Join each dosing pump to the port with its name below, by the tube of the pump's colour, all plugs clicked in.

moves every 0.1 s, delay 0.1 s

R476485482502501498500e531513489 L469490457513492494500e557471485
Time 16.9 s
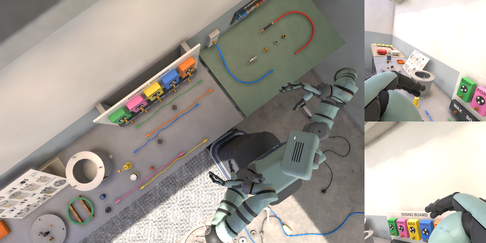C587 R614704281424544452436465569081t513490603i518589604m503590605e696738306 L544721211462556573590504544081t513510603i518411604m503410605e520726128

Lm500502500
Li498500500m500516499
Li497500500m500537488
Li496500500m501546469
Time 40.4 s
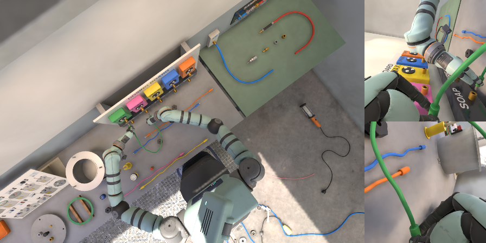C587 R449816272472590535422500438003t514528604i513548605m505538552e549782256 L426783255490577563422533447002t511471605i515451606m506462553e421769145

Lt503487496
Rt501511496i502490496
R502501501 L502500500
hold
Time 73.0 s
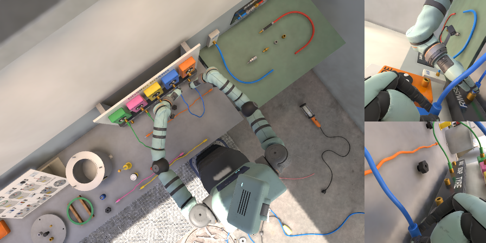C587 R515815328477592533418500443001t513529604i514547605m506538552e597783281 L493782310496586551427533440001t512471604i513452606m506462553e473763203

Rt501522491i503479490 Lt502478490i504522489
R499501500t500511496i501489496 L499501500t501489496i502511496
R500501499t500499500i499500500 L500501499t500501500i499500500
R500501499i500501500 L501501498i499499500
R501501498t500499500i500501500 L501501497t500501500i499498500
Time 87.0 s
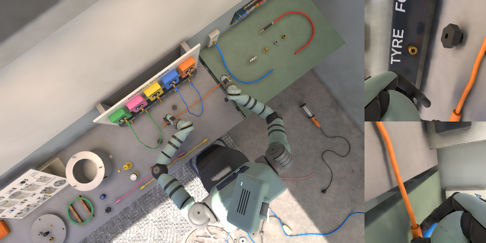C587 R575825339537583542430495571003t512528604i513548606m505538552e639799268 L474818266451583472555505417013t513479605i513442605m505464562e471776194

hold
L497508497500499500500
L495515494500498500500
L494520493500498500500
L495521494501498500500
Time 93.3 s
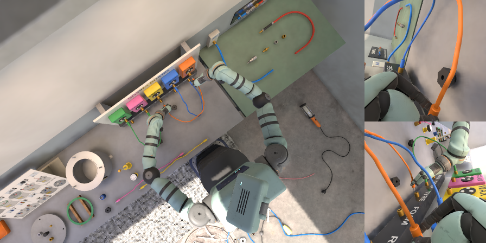C587 R519783324471589536422499437001t511530604i513549606m505538552e609768291 L473815289475590537418501443001t511471604i513452606m505462553e462762191

Ri502488496
hold
Rt502512496
R500501500
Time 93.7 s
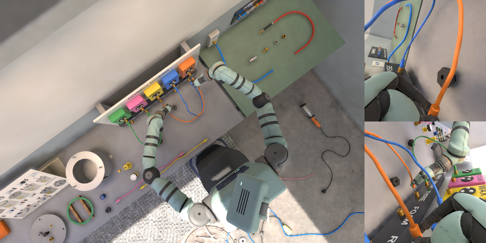C587 R519783324471589536422499437002t512529604i513549606m505538552e609768291 L473816290475590537418501443002t511471604i513451606m505462552e462762191

R499500501499500499500 L499501500501500502500
R498500502499500498500 L498501502503500503500
R498500502499500498500 L498500502504499503500
R498500502498500498500 L498500501503499502500
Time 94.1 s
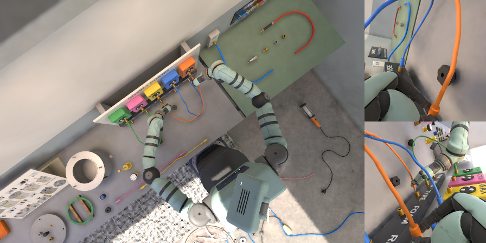C587 R518783325473590534422500437002t512529604i513549606m505538552e606766291 L472815290472587540418500443002t511471604i513451606m505462552e461762191

hold
hold
L500501499
hold
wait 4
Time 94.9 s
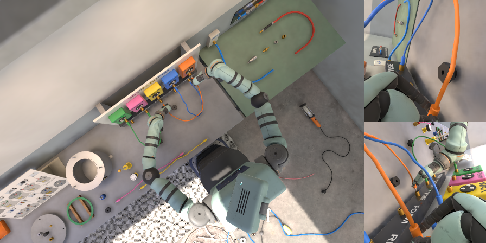C587 R518782325474591533422500437002t512529604i513549606m505538552e605765291 L472815291471587541418500443002t511471604i513451606m505462552e461762190

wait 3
L499501500
L499501501
R499501501 L499500502
R498501502 L498500502
hold
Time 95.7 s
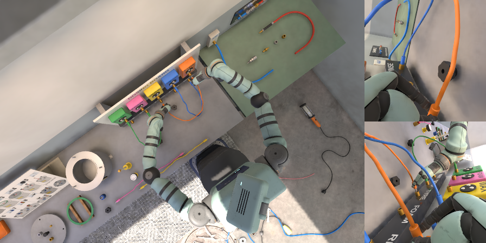C587 R517782326474591533422500437002t512529604i513549606m505538552e604765291 L471815292471587540418500443002t511471604i513451606m505462552e462762191

hold
R500500499
L500501500
hold
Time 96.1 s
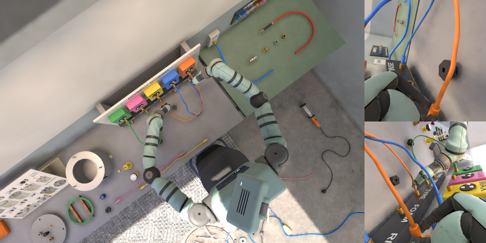C587 R517782326474591533422500437002t512529604i513549606m505538552e604765291 L471815292471587540418500443002t511471604i513451606m505462552e462763191

hold
R500501500500499500500 L500501501501497501500
R500501500500497500500 L500501502501495501500e497484503
R499500502 L499501502t501487495i502515494
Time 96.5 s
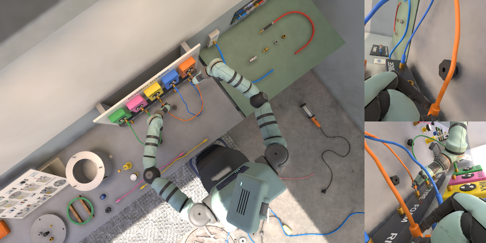C587 R517782326473591532423500436002t512529604i513549606m505538552e603765291 L471815292469586540420500440002t512471605i513451606m505462552e462761192

R498501503 L497501503t501484494i503517493
R497501504t500512496i502486495 L496501504t502482493i504519492
R497502505t500515495i503484494 L496501505t502479492i504520491
Rt500517493i503481492 L496502505t501476490i504522489
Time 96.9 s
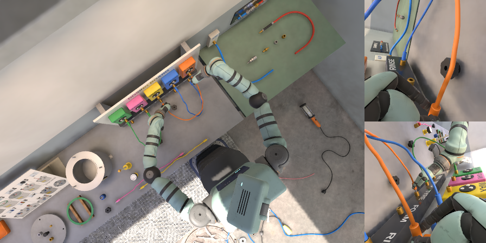C587 R516782327473591532424500435002t513529604i513549606m505538552e601764291 L471815293469586540421500439002t512471604i513452606m505462552e463761193

Rt501519492i504479491 Lt501474489i505524488
R498502501t502521491i501478489
Rt502524490i500476488 Lt501475489
hold
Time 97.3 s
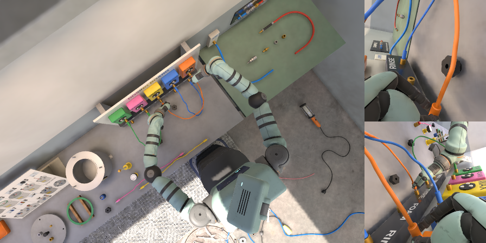C587 R516782328473591532424500435001t512530604i514548606m505538552e601764291 L471815293469586540421500439001t512471605i514453606m505462552e463761194

L497502501
hold
Rt502519492i503480491 Lt501480492i504519491
R500502500t501507498i501492498 L499502501t500492498i501508498
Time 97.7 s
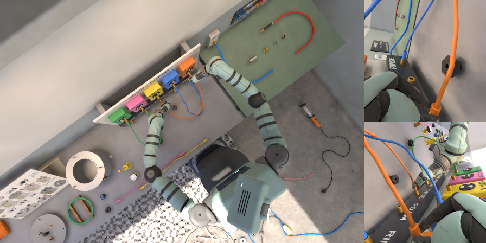C587 R516782328473591532424500435001t512530604i514548606m505538552e601764291 L470815293469586540421500439001t512471604i513453606m505462552e463761193

R501501499t500499500i499500500 L500502500t500501500i500499500
R501501499t500499500i499501500 L501501499t500501500
R502501498t500498500i500501499 L501501498t500502500i500499500
R504503494t500498500i500502499 L503503495t500502500i500498500
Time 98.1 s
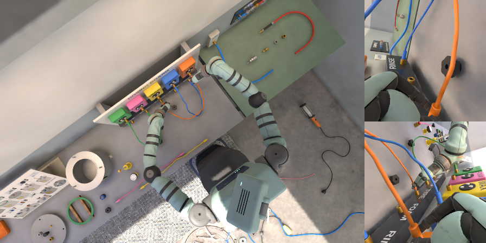C587 R516782328473591532424500435004t512528604i513551606m505538552e602764291 L471815293469586540421500439005t512474605i513450606m505462552e463761193

R507505490t500495500i500505499m500500501 L506504491t500505499i500495499m500500501
R508505488t501495500m500499504 L508505488t500504500i499494499m500501504
R507505488t501498500i499503500m500499503 L508505489t500501500i499496500m500503505
R505504492m500499506 L505504493m500500505
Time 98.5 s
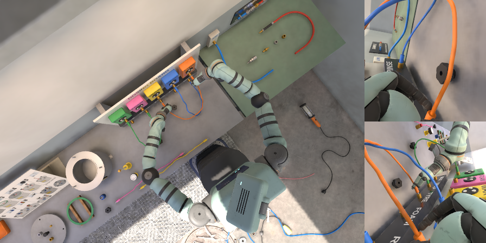C587 R519784323473591533424500435011t512523604i513555605m505537555e607767291 L474817289469586540421500439011t512477605i513445605m506464556e460760190

R502503497500500500500m500500503 Lm500500503
Rm500500502 Lm500500502
Rt500502500i500497500m500500504 Lt500497500i500504500m500500505
Rt500504500i500494500 Lt500495500i501507500
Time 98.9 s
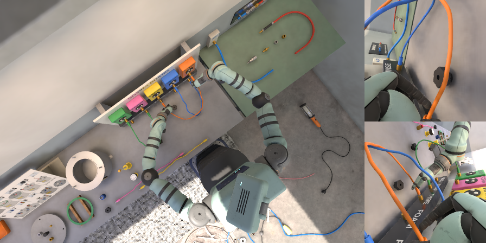C587 R519785323473591533424500436009t512524604i513555606m505536559e608768291 L474818289469586540421500439009t512476605i512445606m506464560e460760190

Rt500504500 Lt500495500i501507500
Rt500504500i501494500 Lt500495500i501508500
Rt500504500i501494500 Lt500495500i501507499
Rt500504500i501494500 Lt500495500i501507499
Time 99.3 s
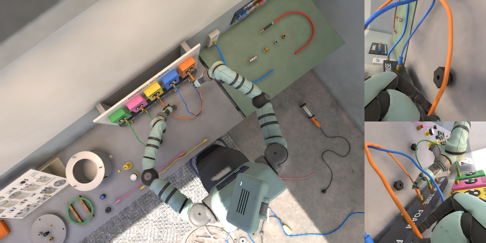C587 R520784323473591533424500435001t512529604i513548606m505536562e608768291 L474817289469586540421500439000t513470605i514454606m506464563e460760189

Rt500504500i501494499 Lt500495500i501507498
Rt500504500i501493498 L501501499t500494499
Rt500505500i501493498 Lt500497499i501504499
Rt500501500 Lt501492497i502509497m500500499
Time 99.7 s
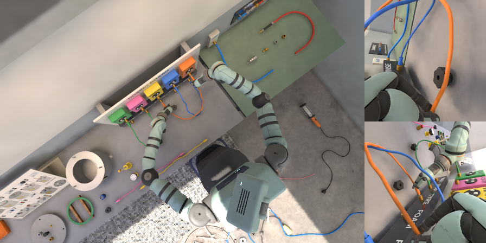C587 R519784323473591533424500435000t513530605i514545606m505537562e608768291 L474817289469586540421500439000t512469605i514454606m506464563e460760189

Rt500506498 Lt501487496i502515495m500500497
Rt501512496i502487496m500500498 Lt502484494i503517493
Rt502517494i503483493m500500497 L500500499m500500497
R500498500 L500498500m500500497
R499495501m500500497 L499495501
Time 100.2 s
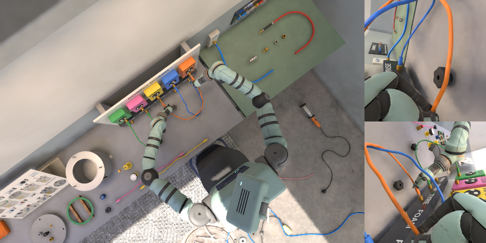C587 R519784323473591533424500435000t513531605i514543606m505537560e608767291 L474817289469586540421500439000t513467605i514457606m506463559e460760190

R499495500 L499495500m500500497
Rm500500497
Lm500500497
Rm500500497
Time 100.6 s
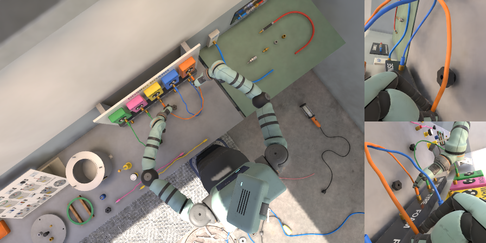C587 R519783323473591533424500435000t514531605i514543605m505537557e607767291 L474816289469586540421500439000t513467604i514457605m506463556e460759190

Lm500500498
Rm500500498 Lm500499498
R499502501m500501498 L499502501
R498502502 L498503502
R496502504 L496503504
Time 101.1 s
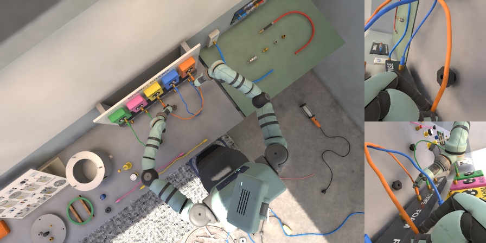C587 R519783323473591532424500435000t514531605i514543605m505537553e607767291 L474816289469586540421500439000t513467604i514457605m506462553e460760190

R495502506 L495503506
R494502508 L493503508
R492504509 L492503510
R491505511 L490504511
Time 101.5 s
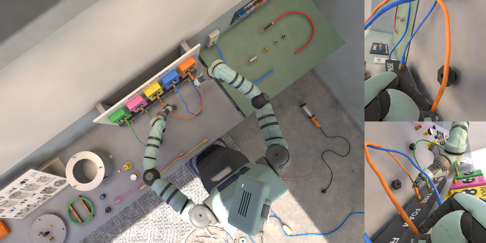C587 R519782324473591532424500435000t514531605i514542605m505538553e604766291 L473816290469586540421500439000t514467604i514457605m506462553e462761192

R490505512 L488505513
R491504510
hold
R494504507 L493503507
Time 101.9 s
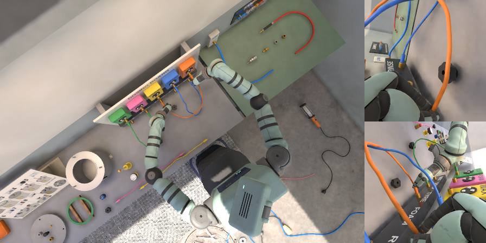C587 R518782325473591532424500435000t515531605i515542605m505538553e602765291 L472816291469586540421499439000t515467604i514458605m506462553e463763193

R496504505 L495503505
R496504505 L495503504
hold
L495503505
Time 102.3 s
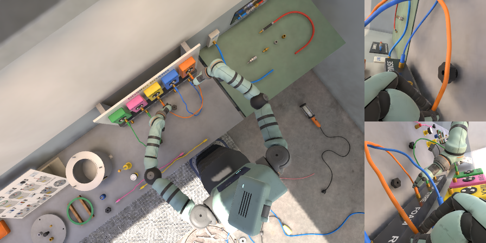C587 R518783325473591532424500436000t515531605i514542605m505538553e603765291 L472816291469586540421500439000t515467604i514458605m506462553e462762192

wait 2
R496503505
R497503503 L496503503
R499502502t499511496i501492497m500500502 L498502502t499491497i501507497m500500502
R500501500t499500499i500504500m500499506 L499502500t498502499i499495500m500501506
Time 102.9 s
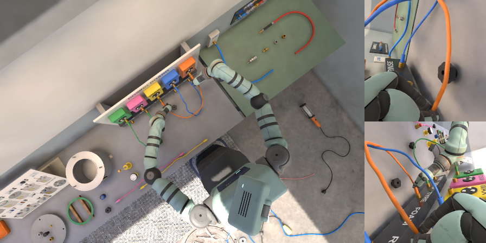C587 R518783325473591533424500436000t514531605i514542605m505538553e604766291 L472816291469586540421500439000t515467604i514458605m506462553e462762192

R501501499t499492499i499513500m500500507 L501501499t498510500i499486500m500500507
R502500498t499491500i499514500m500500505 L502500498t498511500i499485500
R503498496t498490500i499512499m500500504 L502498497t498510500i499488500m500500502
R503495495t499499500i499502500 L503496496t499502500i499498500m500500502e495483499
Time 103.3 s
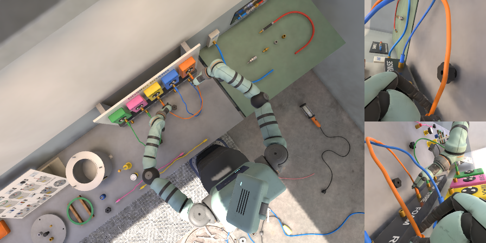C587 R518783325473591532424500436009t513524604i513554605m505537560e606766291 L472816291469586540421500439010t513476604i513445605m506463560e461760190

R504491494t499501500i499500500 L504491494501499501500i500501500e494480498
R505488493501501500500t500504500m500500501 L505487493t500496500i500501500m500501502e493479495
R508487491501504500500t500505500i500495500 L505485489500496500500t500495500i500504500
R510487490500508500500t500505500 L504485486500493500500t500495500
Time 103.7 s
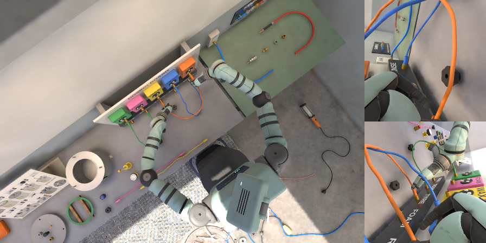C587 R520778322473590534423501437010t513524604i512556605m505537562e610764292 L474812288468586540422499438009t513476604i513444605m506463562e458754188

R512487489501511501500t500505500i501495500 L504486483500489500500t500496500i500504500
R514491488502514501500t500504500i501495500 L503488479500486500500t500496500i500504500
R514496488502517501500t500504500i501495500 L502490477500484500500t500496500i500504500
R514500488501518500500t500504500i501495500e515493502 L500493477500483500500t500496500i501504500
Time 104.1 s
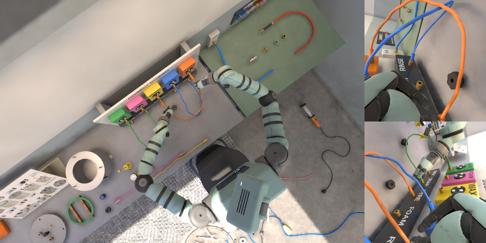C587 R526773318479589540412501453001t513530605i513549606m505537562e619763292 L475805280461585534434499425001t513471604i513449605m506464562e454748182

R514505488501518500500t500505500i500495500 L498495476501482501500t500496500i501505500
R514511488502518500500t500505500i500495500 L497497475501482501500t500496500i501505500
R514516488502518501500t500502499i500498499 L496498475501482501500t500495500i500505500
R515520488502519501500t500507498i501492498m500500499 L495500474501482500500t500499499i500502499
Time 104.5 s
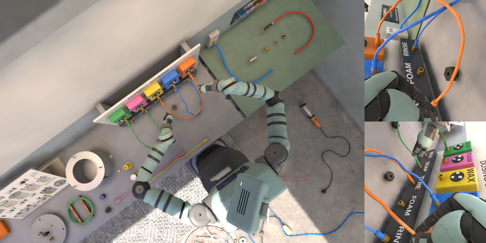C587 R532776313491588547402502479000t513534605i514545606m505537562e627765291 L473803269452584523456500410000t513466605i514455606m506464562e451750175

R515522488501519500500t500508497i501491497m500500497 L494501473501482500500t501493498i501507498m500500499
R514522488502518500500t500506498i501495498 L493502473500482501500t501488496i502513495m500500497
R513523488502518500500m500500497 L494502473500482501500t501493498i501505498
R513523488502518500500i501496499m500500497 L494502473500482501500t500496499i500501500m500500497e497489493
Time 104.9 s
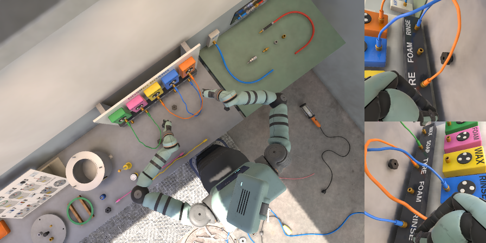C587 R539785308504586551400501507000t512534605i514542605m505537560e631769289 L470802257447584511482501402000t512466605i514459605m506464560e449752169

R514522488502519501500t500504499i500499500m500500499 L494502473500483501500t501495499m500500499
R515522489502519501500m500500501e494510497 L493501473500482501500t501494498i501505498
R514523489502519500500t501507498i501496498 L493501473501482501500i501505498m500500499
R514523489502518500500t501506498i501496498m500499500 L494502474501482501500
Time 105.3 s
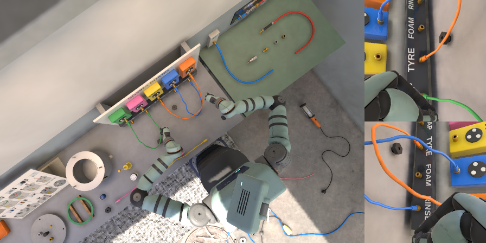C587 R545794303517585550406499534000t512534605i514543605m505537559e630776286 L467802245445583497509502400000t512465605i514457606m506464559e448752166

R514522489502518500500m500500499 L493502474500482501500
R514522489502519500500i501496499 L493502473500482501500
R514523489502519500500 L493501473500482501500t500496498
R514522490502518501500m500500499 L493501474500483501500
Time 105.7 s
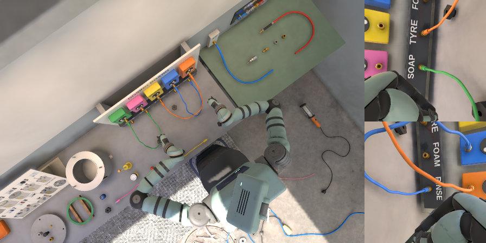C587 R552803298531583546419498559000t513535604i515544606m505537558e627786282 L464803233446583484535504406000t512465604i514456605m506464558e448752163

R512520491502517501500 L494502476500484501500i501504499
R511518493501514500500 L495502480500486500500m500499499
R508514495501510500500 L496501485500490500500
R506510497501507500500t500504498i500496498 L497501490500493500500
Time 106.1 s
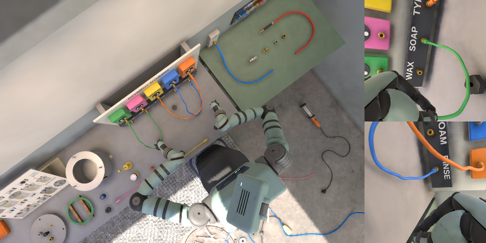C587 R557811294540583539435496576000t513535604i515544606m506537557e626795275 L462802223451583473554505416000t512465604i514456606m506463557e447752161

L499502495
R501504500500501500500t500504499
hold
R500502500 L500501500
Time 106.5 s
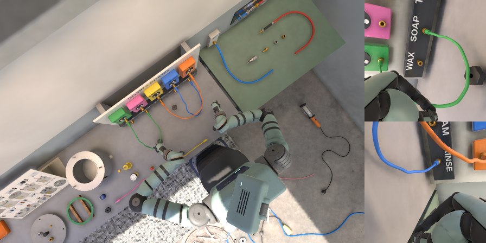C587 R558812293542583538438495579000t512535604i515544605m506537557e625796273 L461803221452583471558505419000t512465604i515456606m506463557e447752161

Rt501503498 Lt501497499
hold
B497505500
Rt500503499i501497499 B491514500
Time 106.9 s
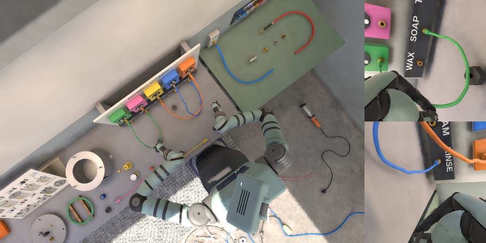C587 R558813293542583538438495579000t512535603i515544605m506537557e625796273 L461803221452583470558505419000t512465604i515456606m506463557e447752160

B484524500
B477534500
Li501503499 B472542500
B468548500
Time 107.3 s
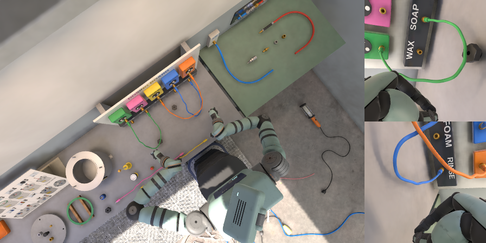C587 R552812276541583538438495579000t512535604i515544605m506537557e619797256 L455802205452583471558505419000t512465604i515456606m506463557e441752144

B466551500
B466553500
B467551500
B469547500
